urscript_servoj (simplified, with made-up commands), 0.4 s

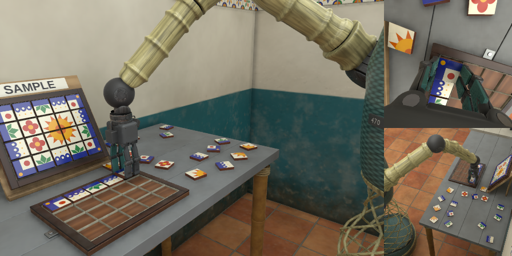R joints 126 5 10 85 -17 -43 -31, 855 -179 41, 0 0 -100, -72 70 0, 49. Torso joints 621. Base. Camera 722 671 410, -8 -96 -28, -100 9 -1
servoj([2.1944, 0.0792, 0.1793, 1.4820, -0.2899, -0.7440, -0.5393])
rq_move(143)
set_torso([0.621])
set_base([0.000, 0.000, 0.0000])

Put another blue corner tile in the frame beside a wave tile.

servoj([2.1866, 0.0777, 0.1768, 1.4832, -0.2918, -0.7322, -0.5376])
rq_move(108)
set_base([0.000, 0.000, 0.0001])
